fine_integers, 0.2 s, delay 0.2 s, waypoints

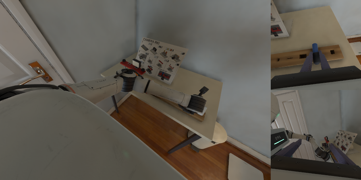R 434 -165 1195, 2 100 -7, 94 -4 -34, 128. L 597 -14 850, 61 0 -79, 0 -100 0, 27. Base. Head 38 48. Camera 132 49 1362, 53 41 -74, 62 -79 0
43388,-16541,119508,-14248,-9756,-9357,12800,59713,-1422,85024,-29701,-45,-10118,2747,0,0,0,6645,8360

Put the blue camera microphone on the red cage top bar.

43345,-16572,119551,-14301,-9710,-9444,12800,59713,-1422,88524,-29712,-45,-10108,1810,22,-15,-3,6639,8360
